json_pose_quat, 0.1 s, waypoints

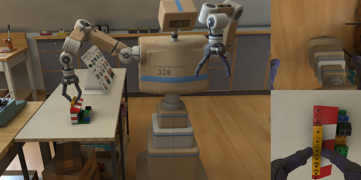R 237 -576 110, 0 3 -100, -6 100 3, 9, tips 0 -12 145, 0 14 145. L 388 128 293, 0 0 -100, 0 -100 0, 126, tips 0 75 146, 0 -74 147. Base. Camera 1483 -204 666, -93 -2 -38, -1 100 -3
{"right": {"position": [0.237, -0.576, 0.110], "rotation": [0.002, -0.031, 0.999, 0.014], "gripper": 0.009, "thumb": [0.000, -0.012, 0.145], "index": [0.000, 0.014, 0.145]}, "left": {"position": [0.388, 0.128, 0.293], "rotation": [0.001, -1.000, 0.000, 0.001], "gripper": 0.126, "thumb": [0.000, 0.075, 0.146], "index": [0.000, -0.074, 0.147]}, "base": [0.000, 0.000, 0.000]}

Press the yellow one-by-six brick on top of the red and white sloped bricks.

{"right": {"gripper": 0.000, "thumb": [0.000, -0.010, 0.145], "index": [0.000, 0.013, 0.145]}, "left": {"position": [0.388, 0.129, 0.293], "rotation": [0.000, -1.000, 0.000, 0.000]}}
